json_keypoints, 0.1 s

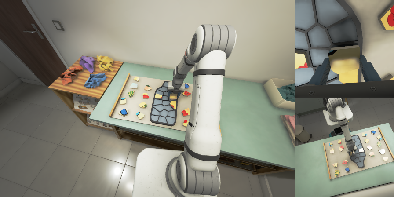R 574 11 59, 1 1 -100, -7 -100 -1, 56. Base. Camera -1 157 739, 62 5 -79, 9 -100 0
{"arm": {"points": [573.0, 10.4, 178.7, 576.7, 49.0, 59.0, 571.6, -27.0, 58.5]}, "base": [0.0, 0.0, 0.000]}

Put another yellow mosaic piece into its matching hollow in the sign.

{"arm": {"points": [572.2, 10.3, 174.5, 575.3, 40.6, 54.7, 571.3, -18.6, 54.3]}}
